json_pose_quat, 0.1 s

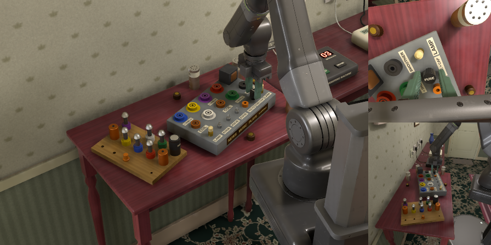R 493 -13 875, 0 0 -100, -96 -28 0, 33. Camera -954 607 2025, 75 -20 -63, -28 -96 -3
{"arm": {"position": [0.493, -0.013, 0.875], "rotation": [0.000, -0.800, 0.600, 0.001], "gripper": 0.033}}

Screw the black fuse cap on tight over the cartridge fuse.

{"arm": {"position": [0.493, -0.013, 0.876], "rotation": [0.000, -0.916, 0.401, 0.001]}}
